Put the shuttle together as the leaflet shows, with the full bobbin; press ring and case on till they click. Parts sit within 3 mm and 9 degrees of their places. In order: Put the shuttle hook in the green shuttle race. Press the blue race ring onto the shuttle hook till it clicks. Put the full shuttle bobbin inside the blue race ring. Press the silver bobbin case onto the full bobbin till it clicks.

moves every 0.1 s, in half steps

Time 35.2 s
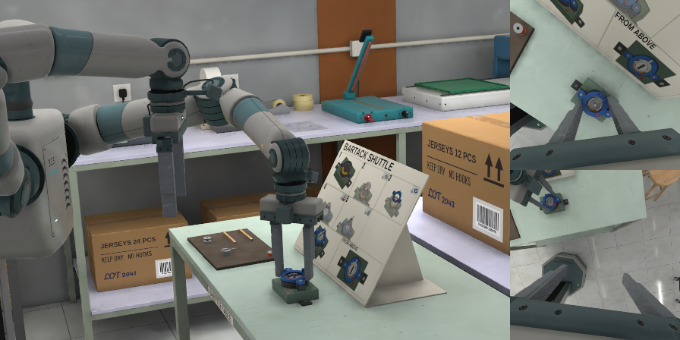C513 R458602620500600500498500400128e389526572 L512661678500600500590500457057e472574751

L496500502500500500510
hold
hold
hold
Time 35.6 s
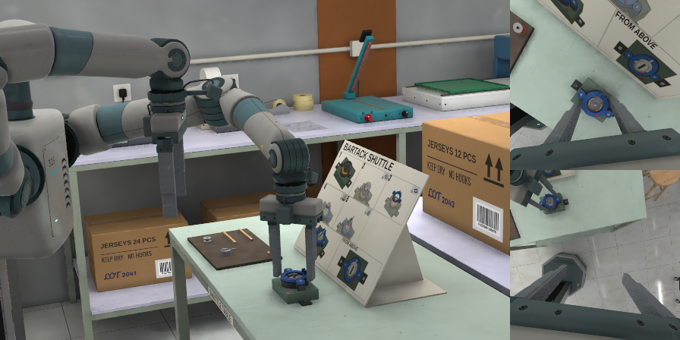C513 R458602620500600500498500400128e389526572 L512662678500600500590500457067e472574751

L499496503500502500500
L499490503500510500500
L498484501500520500500
L498482501500532500500
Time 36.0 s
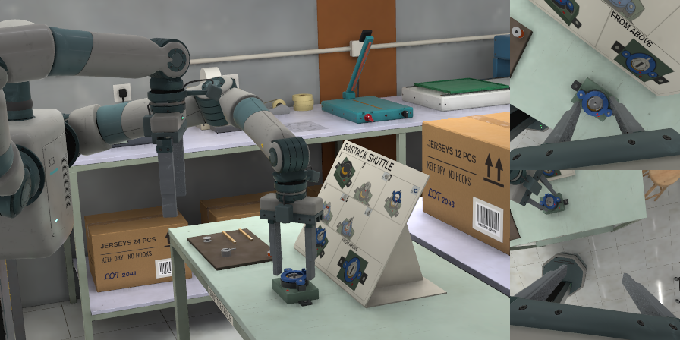C513 R458602620500600500498500400128e389526572 L512661678500600500588500452067e472574751

L498486501500540500500
L497492503500542500500
L497494503500538500500
L497496503500526500500
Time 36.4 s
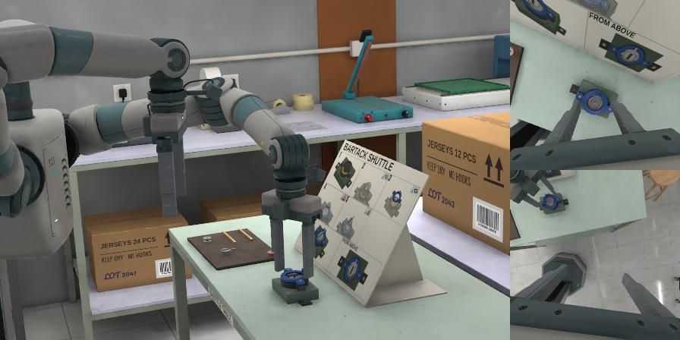C513 R458602620500600500498500400128e389526572 L512659678500600500575500434067e472574752

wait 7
L497498503
hold
hold
hold
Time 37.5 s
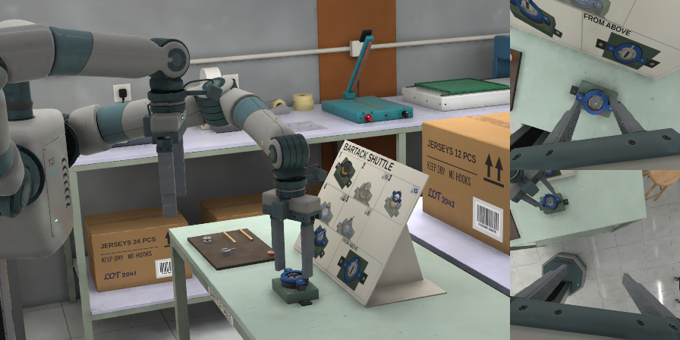C513 R458602620500600500498500400128e389526572 L512659678500600500573500432067e472574752

L498498501500500500475
L500498500
L500500500
L498502501
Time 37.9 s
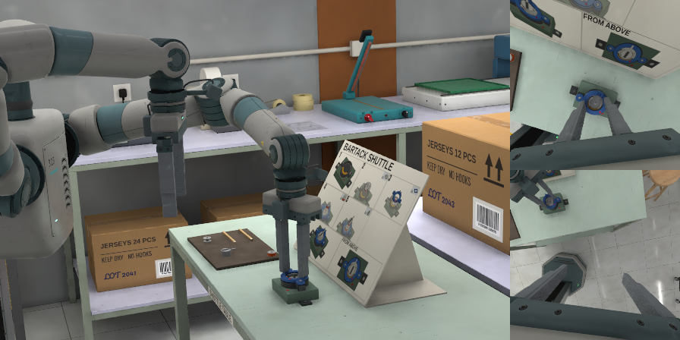C513 R458602620500600500498500400128e389526572 L512659678500600500573501432042e472575752

L499506503
L499510503
L499516503
L499520503
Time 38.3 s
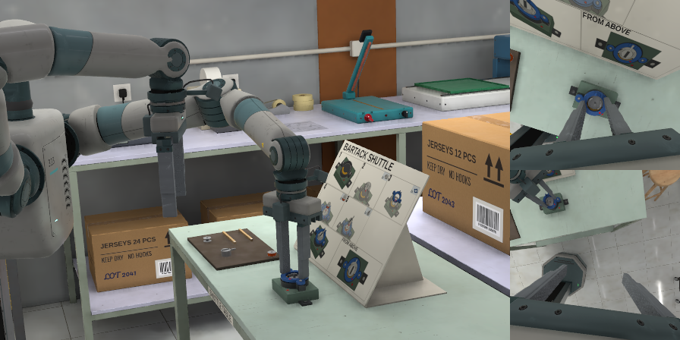C513 R458602621500600500498500400128e389526572 L512660678500600500573500432042e472575752

L497528503
L497534503
L497540503
L497546503
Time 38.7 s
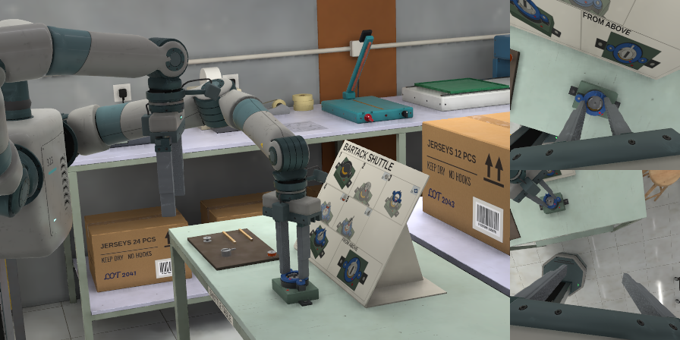C513 R457602621500600500498500400128e389526572 L512660678500600500573500432042e473576751

L497546503
hold
L497536503
L497524503
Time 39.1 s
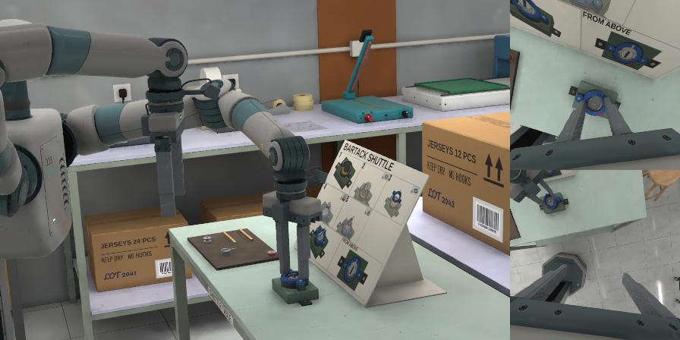C513 R457602621500600500498500400128e389526572 L512660678500600500573500432042e473576751

L497512503
L497504503
L497502503
hold
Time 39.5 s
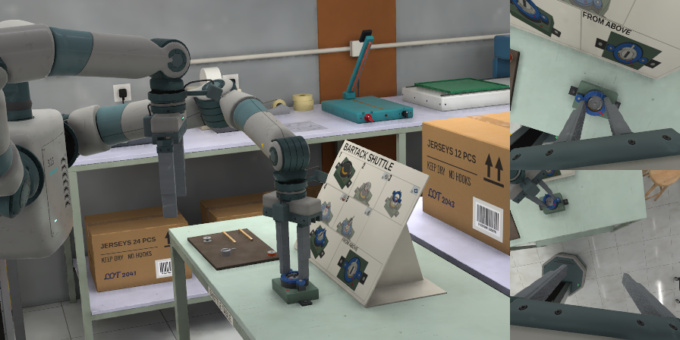C513 R458602620500600500498500400128e389526572 L512660678500600500573500432042e472576752

hold
hold
hold
L497480503
L495462509
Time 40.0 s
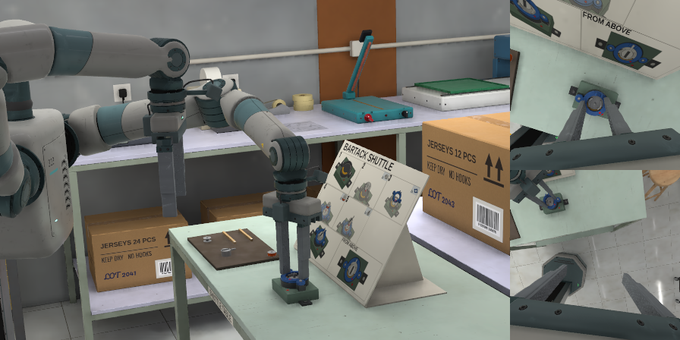C513 R458602620500600500498500400128e389526572 L512660678500600500573500432042e472575752

L491452537500502500500
L483458574500506500500e498458573
L476474610500508500500
L470490632500510500500
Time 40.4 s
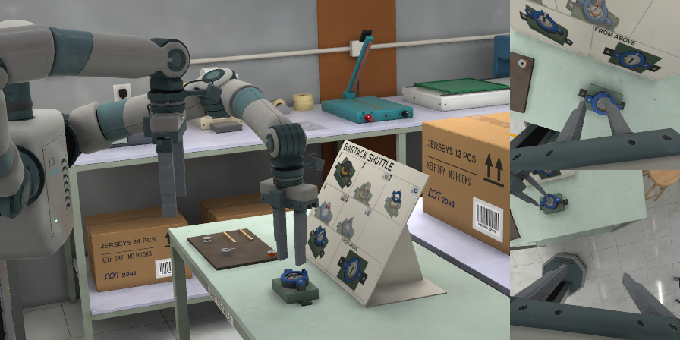C513 R458602620500600500498500400128e389526572 L511654686500600500571500430042e472569761

L468500642500510500500
L465506646500510500500
L465506646500510500500
L464506646501510502500
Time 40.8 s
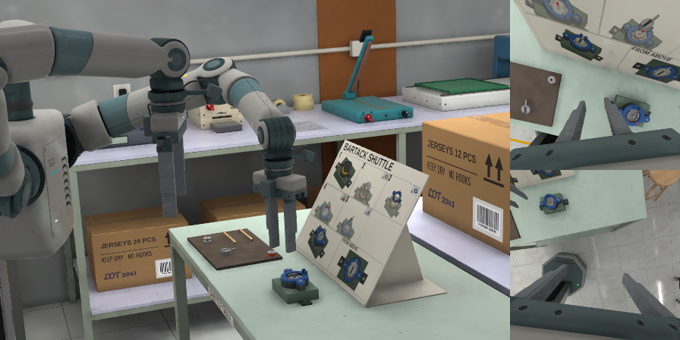C513 R458602621500600500498500400128e389526572 L506655708501600500568499426042e471565783

L466506641501510502500
L469506635501510502500
L473510618
L477514599501506502500
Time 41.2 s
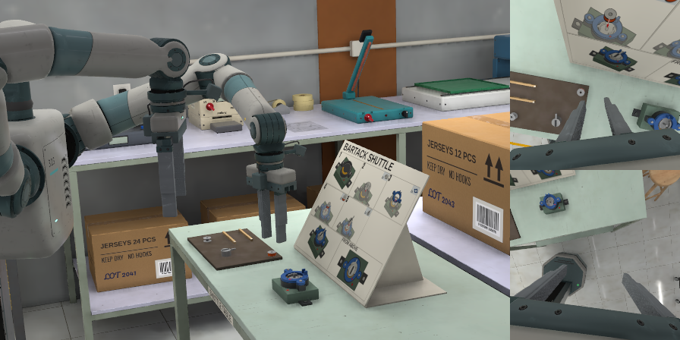C513 R458602621500600500498500400128e388526572 L502656729501600500564500423042e466565803

L482522567
L490528540
L493524519
L496514506
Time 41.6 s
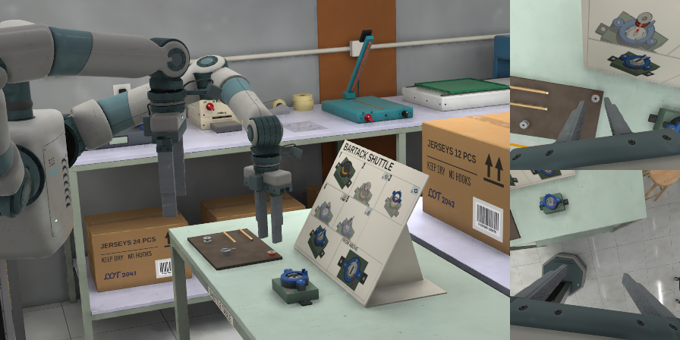C513 R458602621500600500498500400128e389526572 L500660737500600500562500422042e464567810

hold
hold
hold
L498498501500500500491
hold
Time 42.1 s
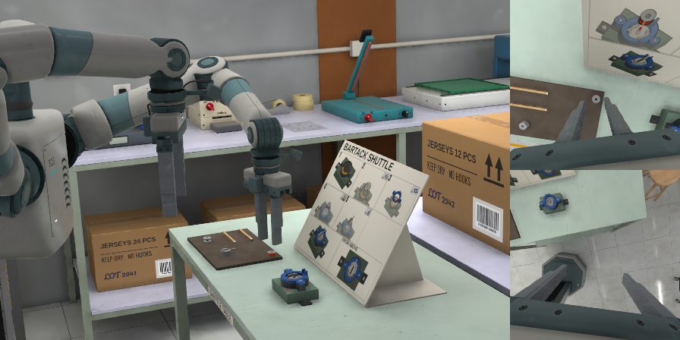C513 R458602621500600500498500400128e389526572 L500660737500600500562500422034e464568810

hold
hold
L498504501
L501516502e504506494
L503526501
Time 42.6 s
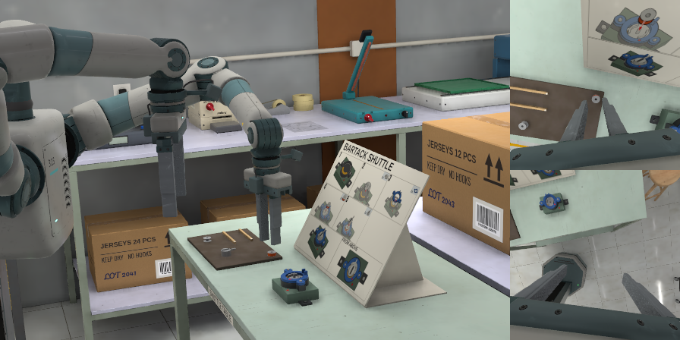C513 R458602621500600500498500400128e389526572 L500661737500600500562501422033e464568810

L503534501
L502532499
L500528500
L498520501
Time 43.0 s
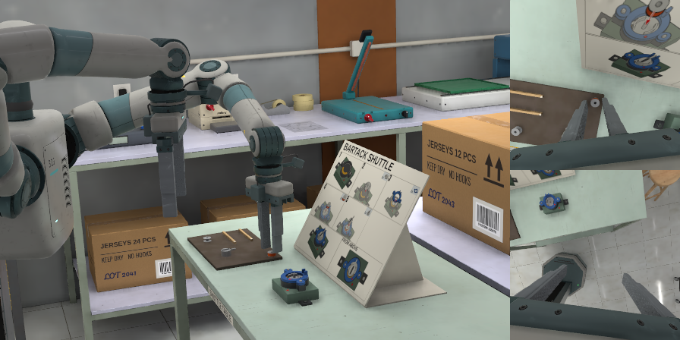C513 R458602621500600500498500400128e388526572 L500666737500600500562501422033e465570809

hold
hold
hold
hold
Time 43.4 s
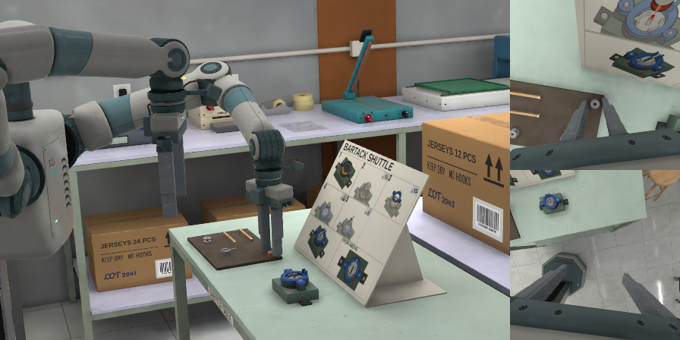C513 R458602621500600500498500400128e388526572 L500668737500600500562501422033e465571809

L498498501499502498482
hold
hold
L498498501500500500500
hold
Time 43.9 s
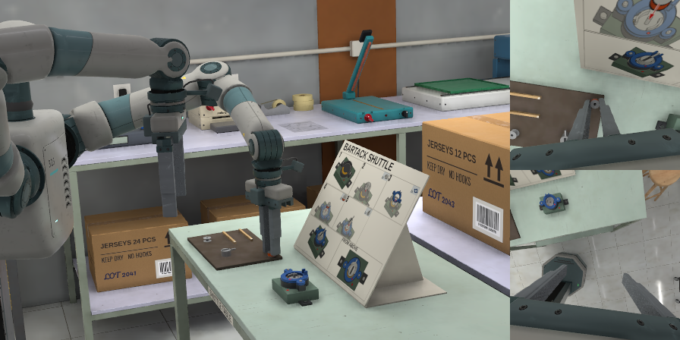C513 R458602621500600500498500400128e388526572 L500668737500600500562500421020e465571809

hold
L499476503
L499452498
L501418484500502500500
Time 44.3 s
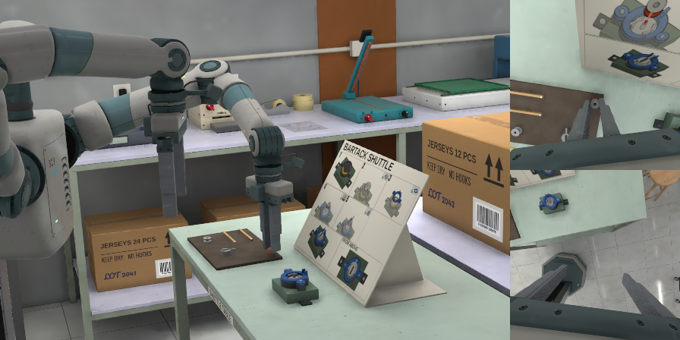C513 R458602621500600500498500400128e388526572 L500664737500600500562500422020e465570809

L504402461500506500500
L513416423500514500500
L520442390500520500500
L525472363500524500500e537498369
